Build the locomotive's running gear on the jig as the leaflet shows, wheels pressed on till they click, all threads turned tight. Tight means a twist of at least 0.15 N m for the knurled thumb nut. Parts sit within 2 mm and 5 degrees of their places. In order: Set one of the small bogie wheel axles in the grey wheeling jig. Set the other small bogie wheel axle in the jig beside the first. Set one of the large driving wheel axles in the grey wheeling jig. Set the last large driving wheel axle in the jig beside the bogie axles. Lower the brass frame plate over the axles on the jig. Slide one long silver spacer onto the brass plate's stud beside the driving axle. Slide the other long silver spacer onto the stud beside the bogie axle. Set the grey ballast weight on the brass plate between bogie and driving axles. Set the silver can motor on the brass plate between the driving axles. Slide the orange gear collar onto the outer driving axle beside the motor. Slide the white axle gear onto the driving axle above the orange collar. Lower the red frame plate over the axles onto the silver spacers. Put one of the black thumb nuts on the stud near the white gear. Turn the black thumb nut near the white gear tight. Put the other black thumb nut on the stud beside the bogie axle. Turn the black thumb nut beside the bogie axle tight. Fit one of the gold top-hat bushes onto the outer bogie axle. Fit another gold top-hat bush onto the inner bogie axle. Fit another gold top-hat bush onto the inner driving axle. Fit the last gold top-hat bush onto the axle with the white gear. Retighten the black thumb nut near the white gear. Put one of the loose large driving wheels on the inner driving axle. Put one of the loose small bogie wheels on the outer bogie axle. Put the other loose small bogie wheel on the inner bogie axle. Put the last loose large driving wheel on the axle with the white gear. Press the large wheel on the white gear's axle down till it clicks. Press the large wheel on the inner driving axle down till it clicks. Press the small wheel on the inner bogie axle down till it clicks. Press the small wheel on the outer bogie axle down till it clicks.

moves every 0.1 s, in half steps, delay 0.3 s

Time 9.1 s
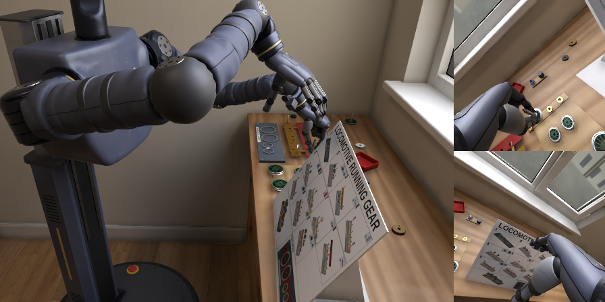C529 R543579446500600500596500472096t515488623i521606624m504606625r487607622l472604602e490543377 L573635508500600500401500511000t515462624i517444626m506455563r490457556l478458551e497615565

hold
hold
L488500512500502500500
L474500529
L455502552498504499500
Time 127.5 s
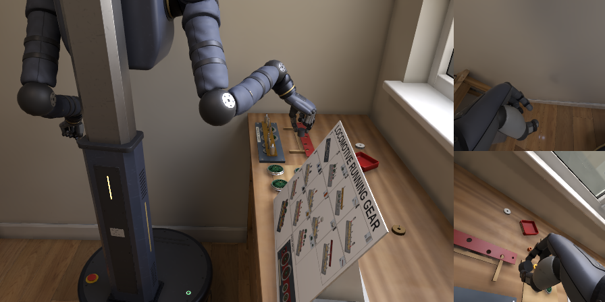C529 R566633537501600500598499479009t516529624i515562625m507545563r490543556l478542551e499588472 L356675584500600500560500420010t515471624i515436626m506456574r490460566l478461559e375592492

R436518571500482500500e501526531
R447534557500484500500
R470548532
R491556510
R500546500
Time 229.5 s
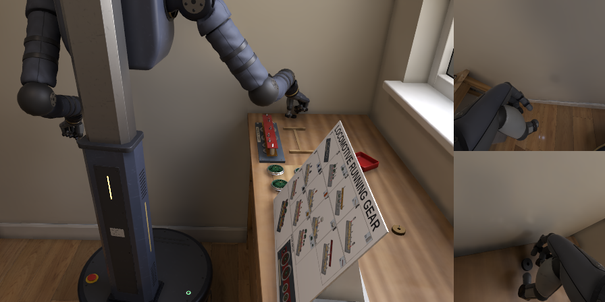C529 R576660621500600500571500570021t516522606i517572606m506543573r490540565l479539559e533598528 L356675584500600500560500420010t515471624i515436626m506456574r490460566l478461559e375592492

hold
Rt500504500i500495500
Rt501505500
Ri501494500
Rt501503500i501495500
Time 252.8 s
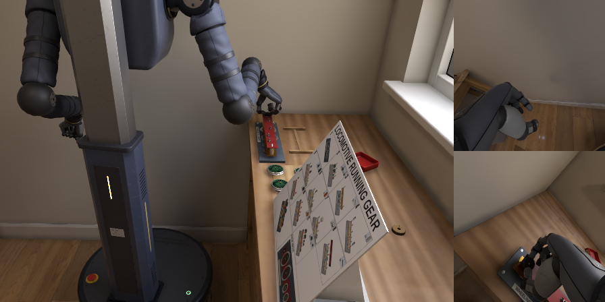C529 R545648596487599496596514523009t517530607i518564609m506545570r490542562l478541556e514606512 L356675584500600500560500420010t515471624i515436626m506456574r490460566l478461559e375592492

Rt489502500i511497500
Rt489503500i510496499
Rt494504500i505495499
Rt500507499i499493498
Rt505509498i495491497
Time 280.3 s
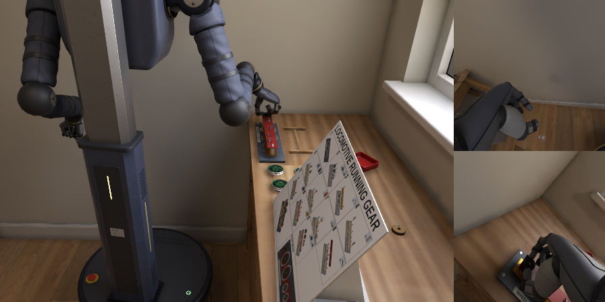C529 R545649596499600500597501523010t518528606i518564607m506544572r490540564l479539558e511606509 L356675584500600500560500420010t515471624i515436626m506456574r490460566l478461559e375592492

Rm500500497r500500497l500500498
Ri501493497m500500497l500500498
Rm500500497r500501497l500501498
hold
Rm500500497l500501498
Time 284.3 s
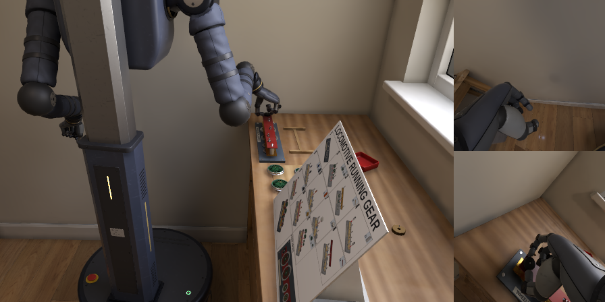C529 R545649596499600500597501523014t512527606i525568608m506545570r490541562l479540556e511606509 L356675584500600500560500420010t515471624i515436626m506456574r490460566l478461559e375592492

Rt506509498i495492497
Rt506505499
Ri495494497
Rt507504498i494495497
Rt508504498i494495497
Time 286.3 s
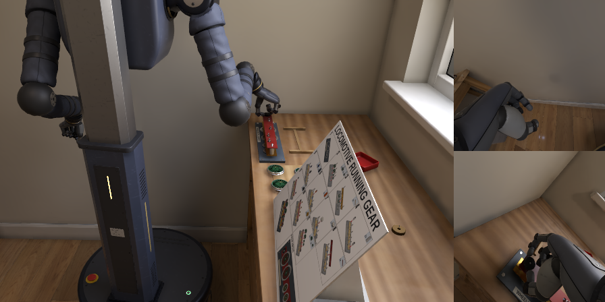C529 R545649596499600500597501523013t508528606i527567608m506545570r490541562l479540556e511606509 L356675584500600500560500420010t515471624i515436626m506456574r490460566l478461559e375592492

Rt506506499
Rt506505498
Rt506505498i495494497
Rt507504497
Rt508504497i494494496
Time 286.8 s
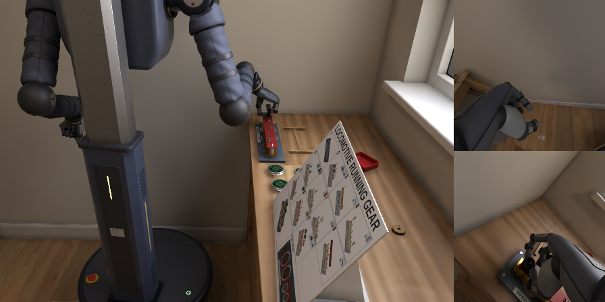C529 R545649596500600500597500523004t507534606i529561608m506545570r490541562l479540556e511606509 L356675584500600500560500420010t515471624i515436626m506456574r490460566l478461559e375592492

Rt509504497i494494496
Rt508505497i494493496
Rt507505497i496491496
Rt505506497i498491496
Rt502498500i499499499
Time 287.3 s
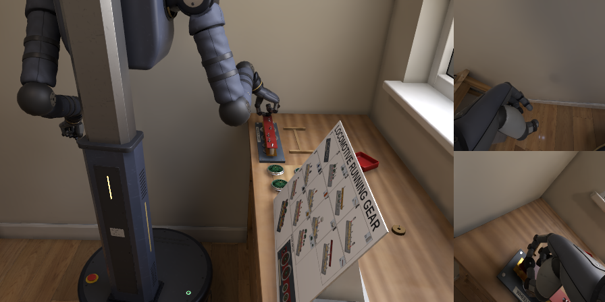C529 R544649596500600500597500523007t513533607i523565609m506545570r490541562l479540556e511606509 L356675584500600500560500420010t515471624i515436626m506456574r490460566l478461559e375592492

Rt501497499i499503499
Rt500496499i499504499
Rt497498500i502503500
Rt491500500i508500500
Rt487502500i512497500
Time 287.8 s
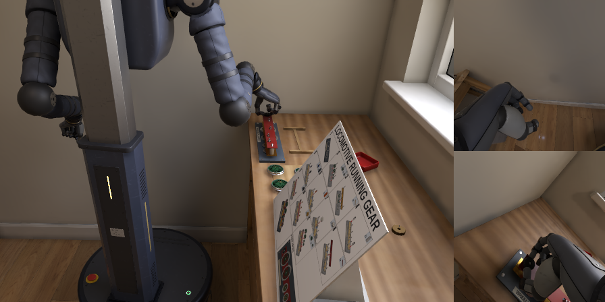C529 R545649596499600500597501523011t519529606i518566608m506545570r490541562l479540556e511606509 L356675584500600500560500420010t515471624i515436626m506456574r490460566l478461559e375592492

Rt487503500i511495500
Rt493504500i505494499
Rt501507499i499493498
Rt506509498i495491497
Rt507507499i495493498
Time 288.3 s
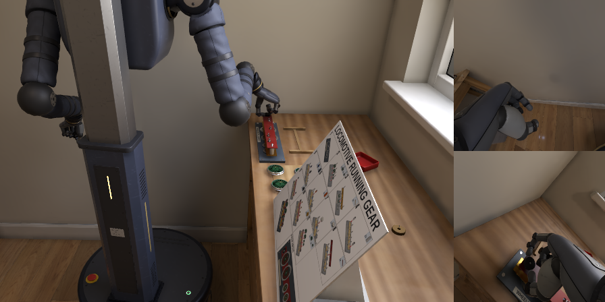C529 R545649596499600500597501523011t506529606i529566608m506545570r490541562l479540556e511606509 L356675584500600500560500420010t515471624i515436626m506456574r490460566l478461559e375592492

hold
Rt507505498i495494497
Rt507505497i495494496
Rt508505497i494494496
Rt509505497i494494496
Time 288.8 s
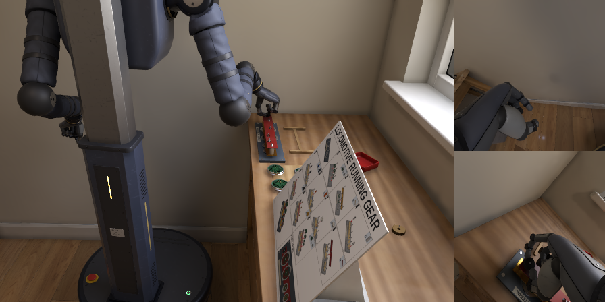C529 R545649596500600500597500523004t507534606i529561608m506545570r490541562l479540556e511606509 L356675584500600500560500420010t515471624i515436626m506456574r490460566l478461559e375592492

Rt508505496i494493496
Rt507505496
Rt506506496i498492496
Rt502498499i498500499
Rt502497500i499502500
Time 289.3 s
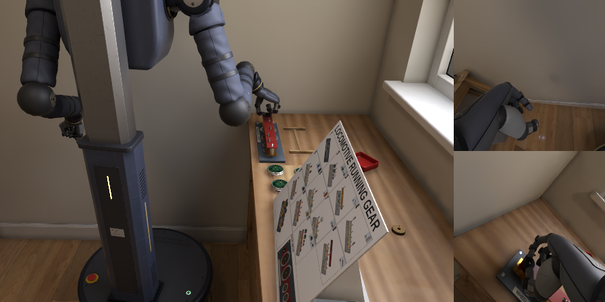C529 R545649596500600500597500523008t515532607i521564609m506545570r490541562l479540556e511606509 L356675584500600500560500420010t515471624i515436626m506456574r490460566l478461559e375592492

Rt501496500i499505500
Rt499497500i500504500
Rt493499500i505502500
Rt488501500i511498500
Rt487503500i513495499
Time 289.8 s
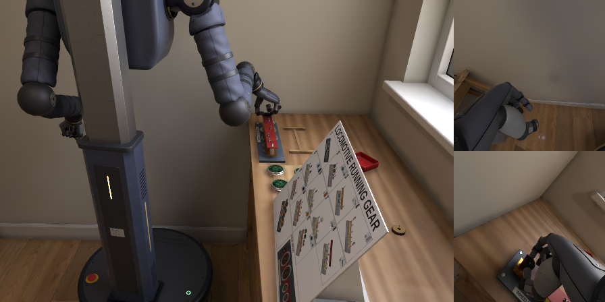C529 R545649596499600500597501523013t519528606i517567608m506545570r490541562l479540556e511606509 L356675584500600500560500420010t515471624i515436626m506456574r490460566l478461559e375592492

Rt491504500i508494499
Rt498506500i501493499
Rt504509499i496492498
Rt506509498i494491498
Rt506505498i496494498
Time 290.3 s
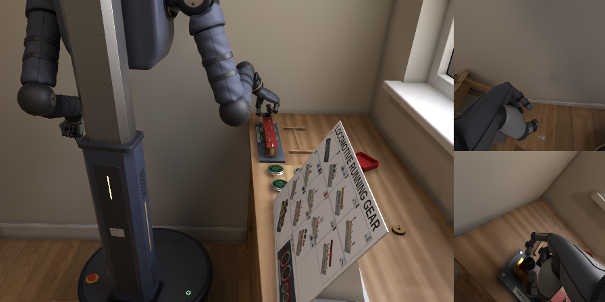C529 R545649596499600500597501523010t505530606i531564607m506545570r490541562l479540556e511606509 L356675584500600500560500420010t515471624i515436626m506456574r490460566l478461559e375592492

Rt507504498i496495497
Ri495495497
R500502500t508505497i495495497
Rt508504497i494495497
Rt508505496i494494496
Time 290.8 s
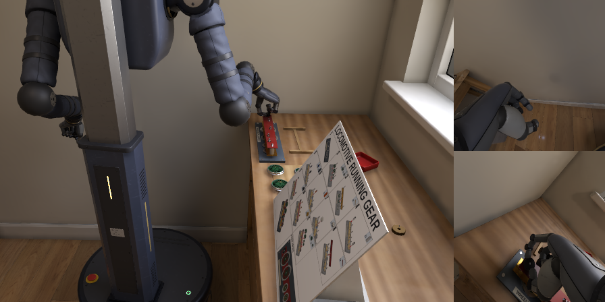C529 R545649596500600500597500523004t507534607i528560608m506545570r490541562l479540556e511606509 L356675584500600500560500420010t515471624i515436626m506456574r490460566l478461559e375592492

Rt508505496i495493496
Rt507505496i497492496
hold
Rt503498499i499501499
Rt502496500i499504500
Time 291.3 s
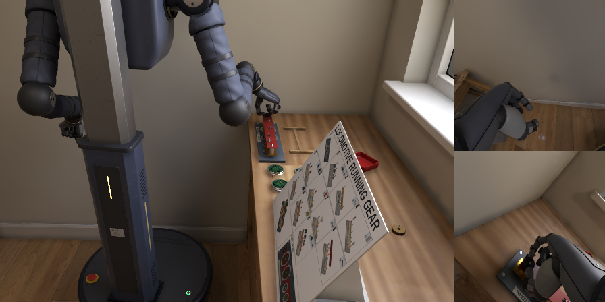C529 R545649596500600500597500523008t515532607i520565608m506545570r490541562l479540556e511606509 L356675584500600500560500420010t515471624i515436626m506456574r490460566l478461559e375592492

Rt501496500
Rt496498500i504503500
Rt490500500i509500500
Rt486502500i512496500
Rt488503500i510495500
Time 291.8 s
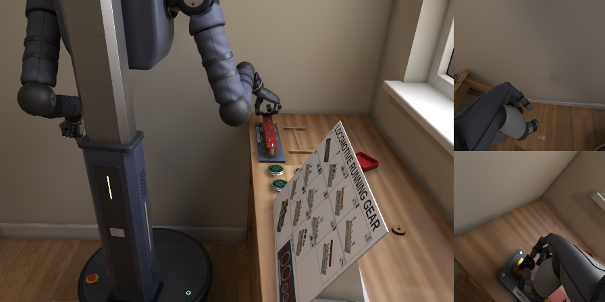C529 R545649596499600500597501523014t519527606i517568608m506545570r490541562l479540556e511606509 L356675584500600500560500420010t515471624i515436626m506456574r490460566l478461559e375592492

Rt495505499i504494499
Rt502508499i498492498
Rt506510498i495491497
Rt507507499i495493498
Rt506505499
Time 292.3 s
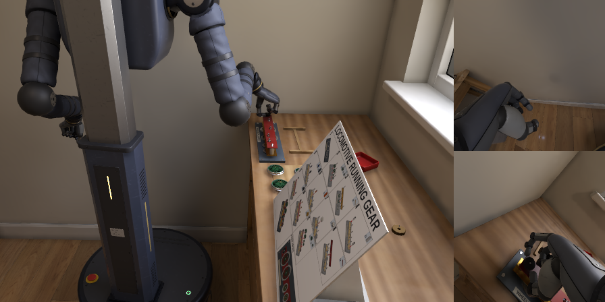C529 R545649596499600500597501523009t504530606i531563608m506545570r490541562l479540556e511606509 L356675584500600500560500420010t515471624i515436626m506456574r490460566l478461559e375592492

Rt507504498i495495497
Rt508504497i495495496
Rt508504497i494495496
Rt508504497i494494496
Rt508504496i494493496
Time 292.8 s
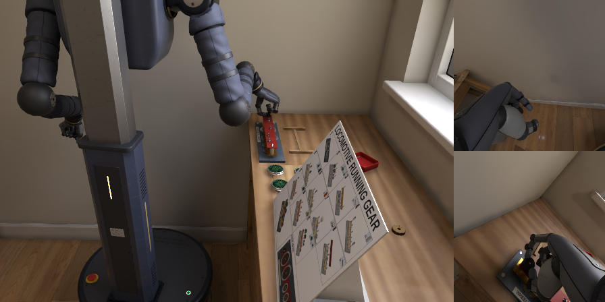C529 R545649596500600500597500523004t508534607i528561608m506545570r490541562l479540556e511606509 L356675584500600500560500420010t515471624i515436626m506456574r490460566l478461559e375592492

Rt507505496
Rt507506496
Rt503498499i499499499
Rt502497499i499502499
Rt502496500i499504500
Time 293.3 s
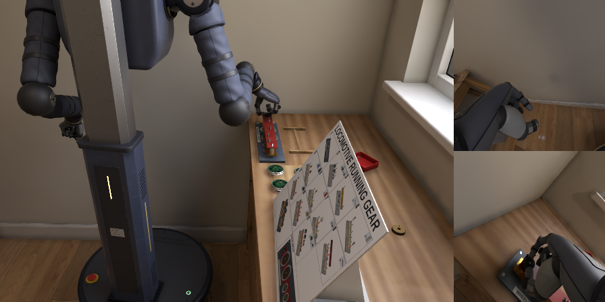C529 R545649596500600500597501523008t515532607i519565608m506545570r490541562l479540556e511606509 L356675584500600500560500420010t515471624i515436626m506456574r490460566l478461559e375592492

Rt499497500i502503500
Rt493499500i507501500
Rt487502500i511498500
Rt486503500i511496500
Rt492504500i506495500
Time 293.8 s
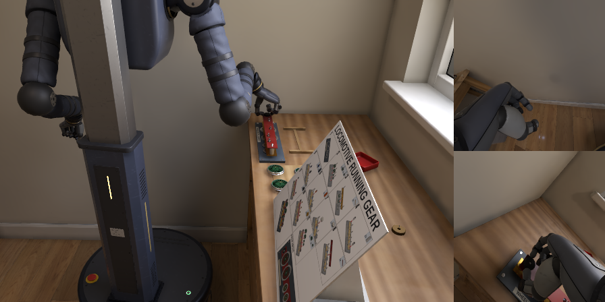C529 R545649596499600500597501523015t519527606i518568608m506545570r490541562l479540556e511606509 L356675584500600500560500420010t515471624i515436626m506456574r490460566l478461559e375592492

Rt500507500i501493499
Rt505509498i496491497
Rt506509498i495491497
Rt506505499i496494498
Rt506505498i495495497
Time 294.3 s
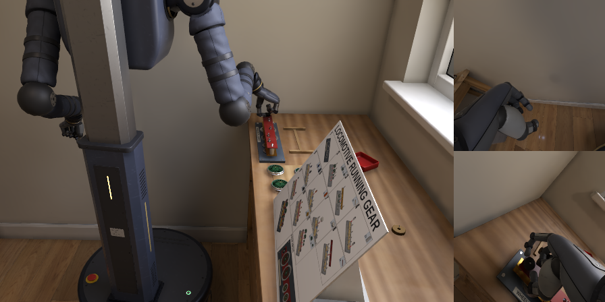C529 R545649596499600500597501523007t504532606i530562608m506545570r490541562l479540556e511606509 L356675584500600500560500420010t515471624i515436626m506456574r490460566l478461559e375592492

R500502500t507504498
Rt508504497i494495496
Rt509504497i494495497
Rt509504496i494494496
Rt508505496i495493496
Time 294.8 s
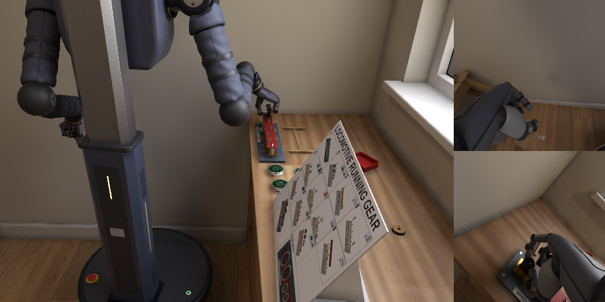C529 R545649596499600500597501523004t508534607i527561608m506545570r490541562l479540556e511606509 L356675584500600500560500420010t515471624i515436626m506456574r490460566l478461559e375592492

Rt507505496
hold
Rt503497499i499501499
Rt502496500i499504500
Rt500496500
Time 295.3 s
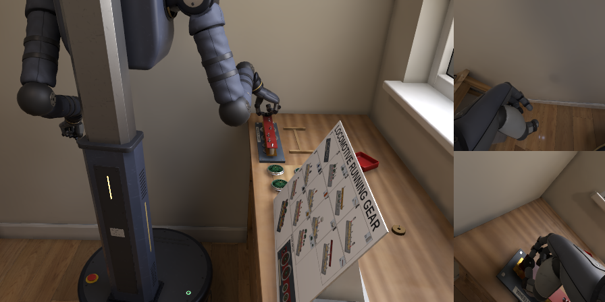C529 R545649596500600500597500523009t516531607i518565608m506545570r490541562l479540556e511606509 L356675584500600500560500420010t515471624i515436626m506456574r490460566l478461559e375592492

Rt495498500i505502500
Rt489501500i510499500
Rt486503500i512496500
Rt489504500i508495500
Rt497505500i503494499
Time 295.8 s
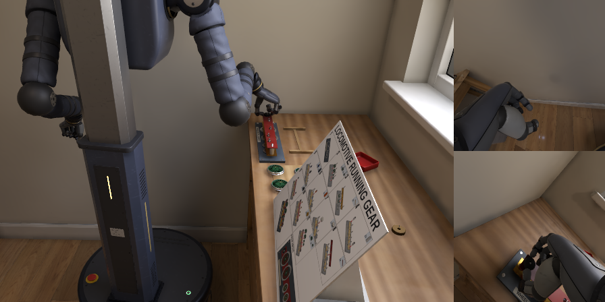C529 R545649596499600500597501523015t517527606i519569608m506545570r490541562l479540556e511606509 L356675584500600500560500420010t515471624i515436626m506456574r490460566l478461559e375592492

Rt503508499i497492498
Rt506510498i495491497
Rt507506499
Rt506505498i496494497
Rt507504498i495495497
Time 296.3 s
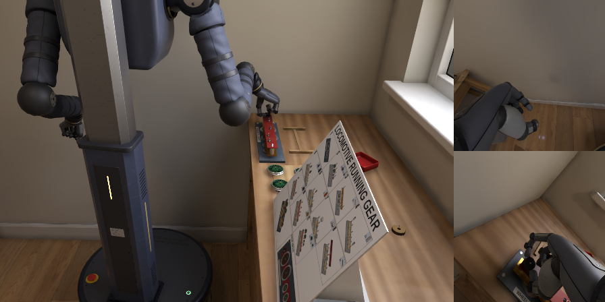C529 R545649596499600500597501523005t505533606i529561607m506545570r490541562l479540556e511606509 L356675584500600500560500420010t515471624i515436626m506456574r490460566l478461559e375592492

Rt507504497i494495497
Rt508504497i494495497
Rt509504496i495494496
Rt508505496i495493496
Rt507505496
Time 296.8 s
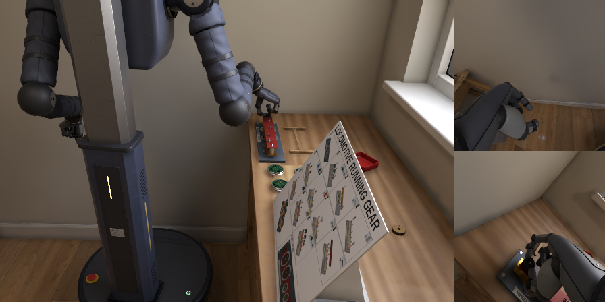C529 R545649596499600500597501523005t509533607i526562608m506545570r490541562l479540556e511606509 L356675584500600500560500420010t515471624i515436626m506456574r490460566l478461559e375592492

Rt506506497
Rt503498500i499500500
Rt502497499i499503499
Rt501496499i499504499
Rt497497500i502503500
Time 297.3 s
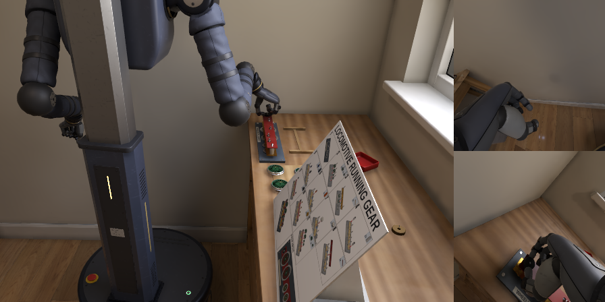C529 R545649596500600500597500523009t517531606i518565608m506545570r490541562l479540556e511606509 L356675584500600500560500420010t515471624i515436626m506456574r490460566l478461559e375592492

Rt492499500i508500500
Rt487502500i512497500
Rt488504500i511495500
Rt494505500i505494500
Rt501507500i499493499
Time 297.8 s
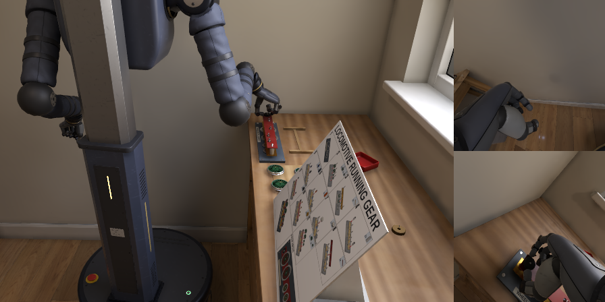C529 R545649596499600500597501523015t515527606i521569608m506545570r490541562l479540556e511606509 L356675584500600500560500420010t515471624i515436626m506456574r490460566l478461559e375592492

Rt505509498i495491497
Rt507507498i495493497
hold
Rt506505498i495495497
Rt507504498i495495497
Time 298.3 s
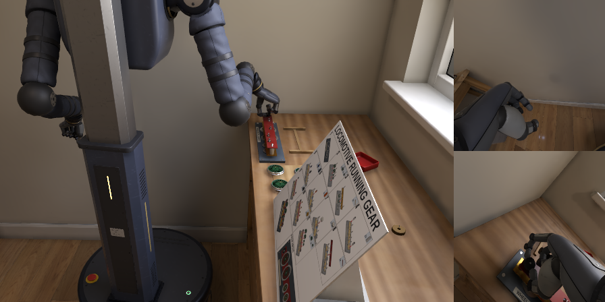C529 R545649596499600500597501523003t506534606i529560607m506545570r490541562l479540556e511606509 L356675584500600500560500420010t515471624i515436626m506456574r490460566l478461559e375592492

Rt508504497i495495497
Rt508504497i494494497
Rt508504496i494493496
Rt507505496i495493496
Rt507506496
